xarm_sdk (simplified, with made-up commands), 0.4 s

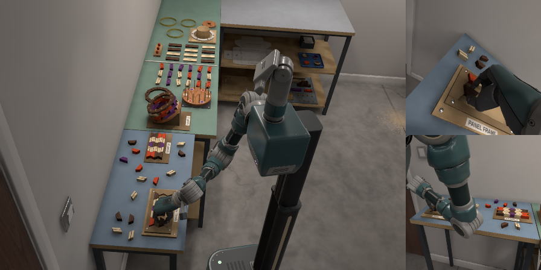R 461 23 36, 5 -2 -100, 96 -27 6, 5, tips 15 34 124, 16 62 125, 7 45 63, -10 43 56, -22 42 51. Base. Camera 570 1023 1433, -18 -72 -67, -98 20 5
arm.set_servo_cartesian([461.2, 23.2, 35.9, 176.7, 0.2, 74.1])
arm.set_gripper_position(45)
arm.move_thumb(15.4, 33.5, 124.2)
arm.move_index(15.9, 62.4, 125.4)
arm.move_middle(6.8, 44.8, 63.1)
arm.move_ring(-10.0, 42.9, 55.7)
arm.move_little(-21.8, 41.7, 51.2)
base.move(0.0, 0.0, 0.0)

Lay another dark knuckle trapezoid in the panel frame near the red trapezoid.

arm.set_servo_cartesian([462.0, 22.9, 32.1, 177.1, 1.7, 74.2])
arm.set_gripper_position(61)
arm.move_thumb(15.4, 31.6, 124.2)
arm.move_index(15.6, 64.3, 125.4)
arm.move_middle(6.8, 44.8, 63.0)
arm.move_ring(-10.1, 43.1, 55.2)
arm.move_little(-21.4, 41.7, 51.3)
base.move(-0.1, 0.1, 0.0)
